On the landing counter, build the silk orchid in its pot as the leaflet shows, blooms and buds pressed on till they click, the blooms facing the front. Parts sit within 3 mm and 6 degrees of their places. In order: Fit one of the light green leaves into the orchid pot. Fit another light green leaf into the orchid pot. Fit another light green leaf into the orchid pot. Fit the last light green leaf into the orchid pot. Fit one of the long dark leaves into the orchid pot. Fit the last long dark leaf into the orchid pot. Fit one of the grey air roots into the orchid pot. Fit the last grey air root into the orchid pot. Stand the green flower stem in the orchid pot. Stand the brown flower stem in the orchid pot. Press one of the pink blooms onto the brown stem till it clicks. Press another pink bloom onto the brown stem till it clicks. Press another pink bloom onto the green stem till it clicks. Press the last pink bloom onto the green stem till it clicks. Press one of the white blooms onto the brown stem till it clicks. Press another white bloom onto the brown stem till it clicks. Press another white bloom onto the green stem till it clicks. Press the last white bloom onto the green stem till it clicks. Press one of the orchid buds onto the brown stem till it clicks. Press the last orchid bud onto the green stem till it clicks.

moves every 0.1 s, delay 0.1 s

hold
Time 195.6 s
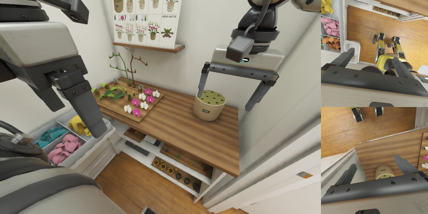C539 R537541309500600500412500547110e587497258 L459531282500600500588500453110e388489277 E528540

E493498
E481494
E472492
E476493
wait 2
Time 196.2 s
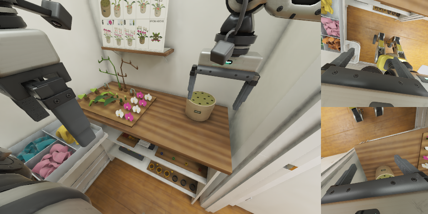C538 R529542313500600500408500538110e583497266 L454531278500600500592500462110e384489266 E523538

hold
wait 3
E500499
E510484
E528455
E548424
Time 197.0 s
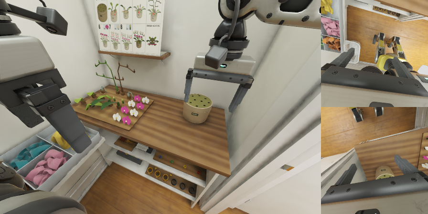C536 R530543312500600500408500539110e584498265 L454532278500600500592500461110e384490267 E523536

E560403
E561402
E548422
hold
hold
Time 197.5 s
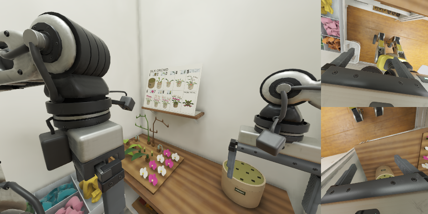C509 R552554296500600500423500564110e591509235 L470543284500600500577500436110e400501294 E540510

hold
hold
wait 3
R500499500 L500499500
R500493500e500493500 L500493500e500493500
R500484500e500484500 L500485500e500484500
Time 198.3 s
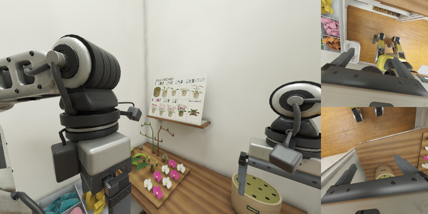C507 R554555294500600500425500566110e591510233 L471544285500600500576500435110e401502296 E541507

R500478500e500478500 L500478500e500478500
R500475500e499477500 L500475500e500477499
R500475500e499478500 L500475500e500478499
R500478500e500479500 L500478500e500479500
R500482500e501480500 L500482500e500480501
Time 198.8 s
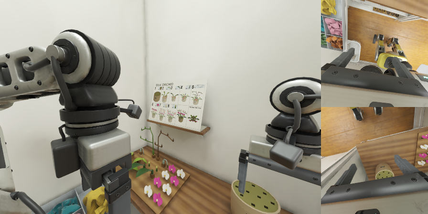C507 R554553294500600500425500566110e591510233 L471543285500600500576500434110e402502296 E541507

R500489500e501485500 L500489500e500485502
hold
hold
hold
hold
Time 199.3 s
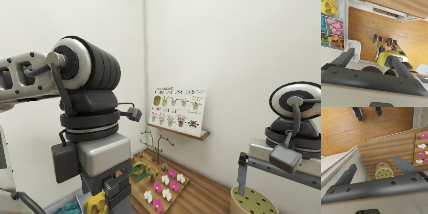C507 R554555294500600500425500566110e591510233 L471544285500600500576500435110e401502296 E541507

hold
hold
R498502501501502501500
R495505503503506503500e502499497
R492509505504510506500e503498495
R488511507506514509500e504497493
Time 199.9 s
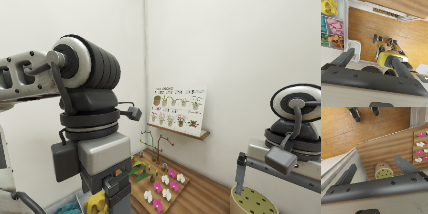C507 R552556295497600503429496570110e591510232 L471544285500600500576500435110e401502296 E541507

R485513508507518512500e505498492
R483514508506521515500e506497489
R482514508506525517500e507497488
R482512508505527520500e507498487
R483510507504528522500e507498486
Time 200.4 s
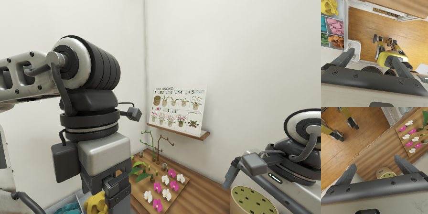C507 R543565300472594522471470591110e595509226 L471544285500600500576500435110e401503296 E541507

R485508507502529523500e507498486
R487505506501528524500e507498487
R490502506500526523500e506499487
R494501505499524521500e505499488
R497500504499521519500e505500490
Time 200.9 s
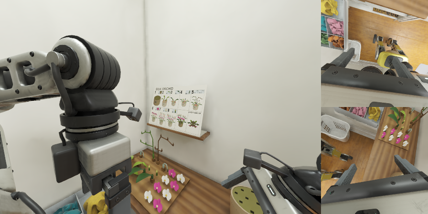C507 R536567303452577543533471590110e598507219 L471544285500600500576500435110e401502296 E541507

R498498503499516515500e504499492
R499499502499511511500
R500500501500506506500 L500500500
R500500500500502502500
hold
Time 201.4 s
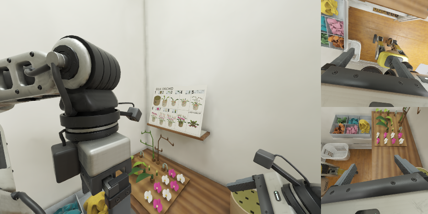C507 R536567304448569551553479582110e599508217 L471544285500600500576500434110e401503296 E541507

hold
hold
R500500500500500501500
R498500500498501503500
R494501499496503506500
R490502498494505510500
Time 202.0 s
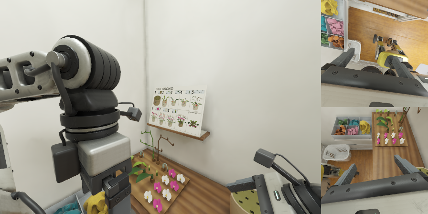C507 R535567304446568550556484581110e600509217 L471544285500600500576500435110e401502296 E541507

R486501498492507515500
R483500498489509520500
R480500497486511524500
R479499497483513527500e505517505
R479497498480515530500
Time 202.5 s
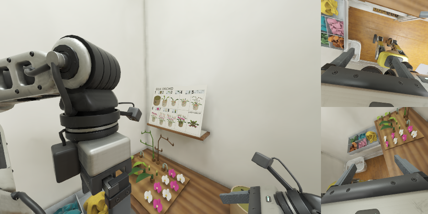C507 R525567303431554547568527568110e602516220 L471544285500600500576500435110e401502296 E541507

R479496500476516533500
R481496501472517536500
R484496502469518538500
R487496503465519540500
R490498505462519541500
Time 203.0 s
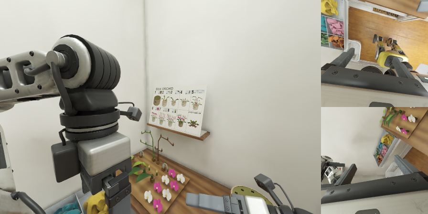C507 R515565303418528550539591512110e606532222 L471544285500600500576500435110e401502296 E541507

R493502506459518542500
R496506506456517543500
R499510506453517544500
R500515505451516545500
R500520502450514545500
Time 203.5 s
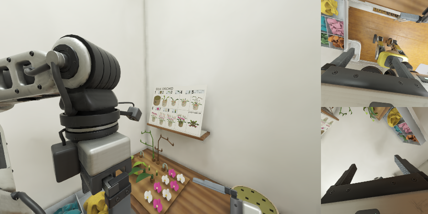C507 R513569306422510562456563436110e606554221 L471544285500600500576500435110e401502296 E541507

R500524499449512544500
R498527495448511543500
R495529491448509543500e492537487
R492529487449508542500
R489527483450506541500
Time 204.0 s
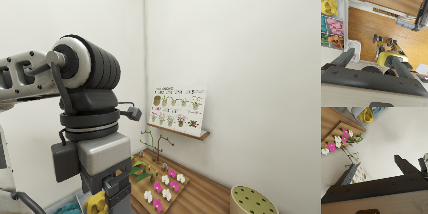C507 R512582304427512567436454439110e603569216 L471544285500600500576500435110e401502296 E541507

R487525480452504540500e489529484
R485521479454503538500e488527484
R484516477456501536500e487525483
R484511476459500534500e488522483
R484508477462499531500e488520484
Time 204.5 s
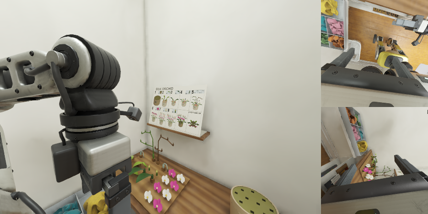C507 R504594292421514559493401515110e597587207 L471544285500600500576500434110e401502296 E541507

R485504479465498528500e488518485
R487500481469497526500e489515485
R489499482474497523500
R492498485478497520500
R493497488481498517500
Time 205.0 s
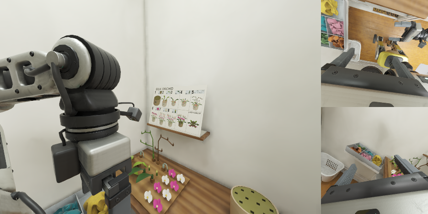C507 R497595281413504548536439570110e590597197 L471544285500600500576500435110e401502296 E541507

R495496491485498513500
R496497493490498509500
R498498495494499506500
R499499498497499503500
hold
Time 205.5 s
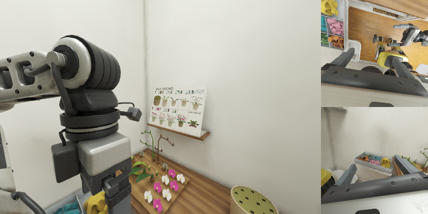C507 R495594277411498546542459581110e588599195 L471544285500600500576500434110e401502296 E541507

hold
R500500500
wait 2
L502500498498499499500
L504501495495496498500
L507501492492493496500
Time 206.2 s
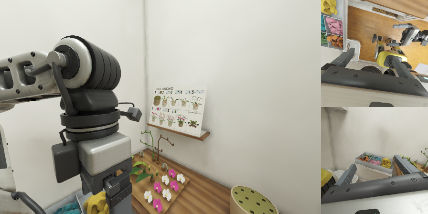C507 R495594277411498546542459581110e588599195 L472544284501600497577497437110e401503297 E541507

L510500490488491495500
L513499487484489494500
L516497485481486493500
L519494483477483493500
L522489482473480494500
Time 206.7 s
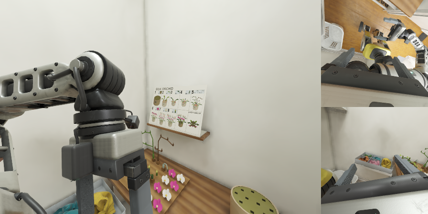C507 R495594277411498546542459581110e588599195 L480543277517593468588471462110e401508301 E541507

L525484483469477495500
L527478486464475497500
L528472491459474500500
L530467498455473503500
L531463507451473506500
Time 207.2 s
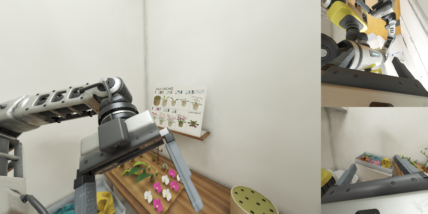C507 R495594277411498546542459581110e588599195 L495530271545553429589467532110e400517307 E541507

L532462519446473509500e501531515
L533463533441474513500e501534515
L532469547436477516500
L532479559432480519500
L531493570428482521500e504535510
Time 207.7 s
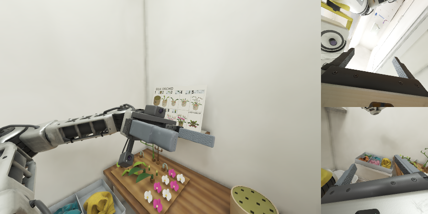C507 R495594277411498546542459581110e588599195 L511513287573491432565542563110e401531313 E541507

L530510577425485522500e506539508
L528526579423489521500
L527538576423491520500
L526539563429493516500
L526533548438495513500
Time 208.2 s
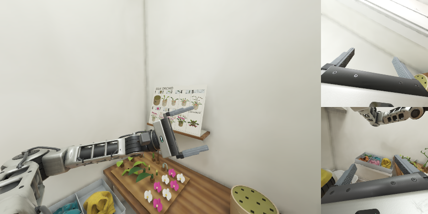C507 R495593277411498546542459581110e588598195 L527526331595468496526583450110e405553318 E541507

L527527532445497511500
L528525518450500512500
L530527506453502513500e528512515
L531528494455503515500e531509516
L530530482457504517500e533505516
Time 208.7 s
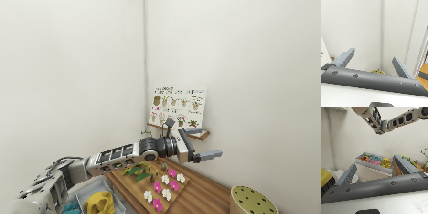C507 R495594277411498546542459581110e588598195 L543543339599499513513510401110e420564326 E541507

L527530472461505520500e534500516
L523529465464505523500e535495516
L517528460468504525500e534489515
L510527457473503527500e534486513
L503525458478502528500e534484511
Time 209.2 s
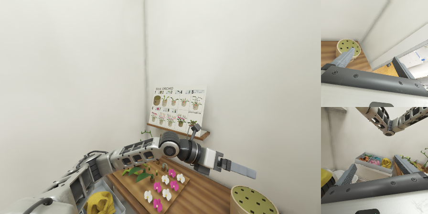C507 R495594277411498546542459581110e588599195 L554557322592540494514456411110e435562332 E541507

L496523461483501529500e534481509
L489521465488500530500e530478508
L484518469492498529500e527476506
L480515475495496528500e527476503
L478512481498496527500e524476502
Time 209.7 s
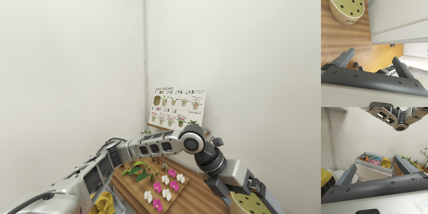C507 R495594277411498546542459581110e588599195 L549569303559578481543449425110e452551337 E541507

L476510487501495525500e522475501
L476506491503495523500e518477499
L477503494505495521500e517477498
L479501497506494518500e515480497
L481499499506494515500e512484497
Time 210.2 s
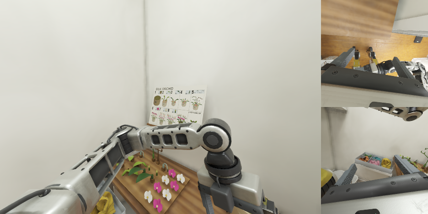C507 R495594277411498546542459581110e588599195 L535572297519598490569480430110e465536337 E541507

L483499501505495513500e509486497
L486498501505496511500e508487497
L490498501504497508500e505490498
L493498501503498505500
L496499501502499503500
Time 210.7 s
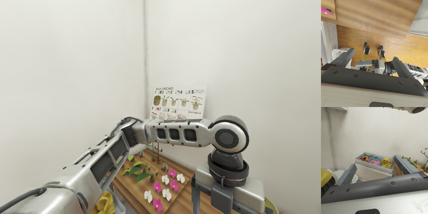C507 R495594277411498546542459581110e588598195 L528571297501600499576499435110e468530336 E541507

hold
L500500500
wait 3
B500500505
B499500514
B498500525
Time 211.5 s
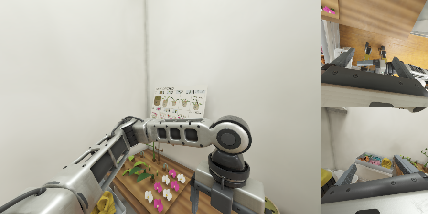C507 R495594277411498546542459581110e588598195 L528571297500600500576500435110e468530335 E541507

L499500500 B498500535
B498500544
B497500552
B497500559
R499500500 L499500500 B496500566
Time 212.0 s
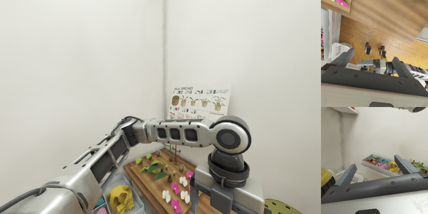C507 R495594277411498546542459581110e588598195 L528571297500600500576500435110e468530335 E541507

B496499571
B496499575
B496500578
B495500580
B495500579
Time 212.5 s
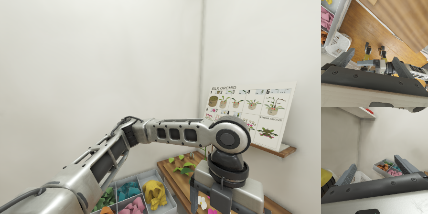C507 R495594277411498546542459581110e588599195 L528571297500600500576500435110e468530335 E541507

L499499500 B496500578
B496500575
B496499571
L500500499 B496499566
L501500499 B497500559
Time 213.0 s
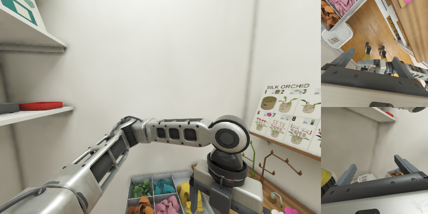C507 R495594277411498546542459581110e588599195 L528571297500600500576500435110e468530336 E541507

B497500552
B498500543
B498500534
B499500525
L501500500 B499500515
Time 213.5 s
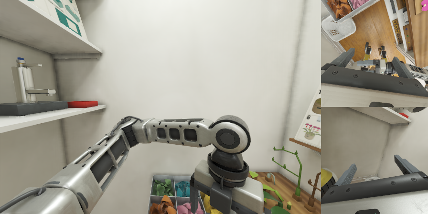C507 R495594277411498546542459581110e588599195 L528571297500600500576500435110e468530336 E541507

R501500500 B501500505
L501500499 B509500500
B522500499
B535500500
B546500500
